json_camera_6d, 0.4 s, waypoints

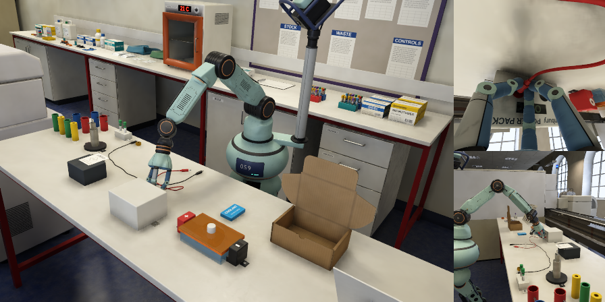R -277 157 1443, -16 98 -11, 76 5 -65, 4, tips 0 -19 145, 4 2 147, -5 2 147. Base. Camera 1697, 5 -91 -41
{"arm": {"position": [-0.277, 0.157, 1.443], "rotation": [0.631, 0.187, 0.753, 0.759, 0.051, -0.649], "gripper": 0.004, "thumb": [0.000, -0.019, 0.145], "index": [0.004, 0.002, 0.147], "middle": [-0.005, 0.002, 0.147]}, "base": [0.000, 0.000, 0.000]}

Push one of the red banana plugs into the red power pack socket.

{"arm": {"position": [-0.286, 0.161, 1.434], "rotation": [0.631, 0.187, 0.753, 0.759, 0.051, -0.649], "gripper": 0.048, "thumb": [0.000, 0.013, 0.123], "index": [-0.037, -0.021, 0.099], "middle": [0.035, -0.020, 0.100]}, "base": [0.000, 0.000, 0.000]}
